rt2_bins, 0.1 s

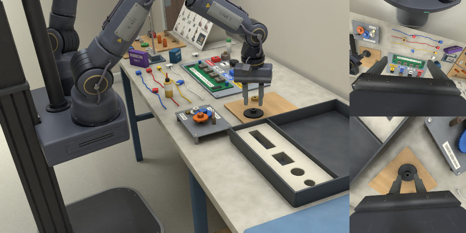R 505 -386 56, 1 0 -100, -71 71 0, 34. L 375 -48 347, 0 0 -100, 0 100 0, 110. Camera -180 -1271 616, 37 80 -47, 88 -46 -10

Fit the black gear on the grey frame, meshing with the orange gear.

0 128 128 125 127 129 128 176 128 128 128 128 128 128 0
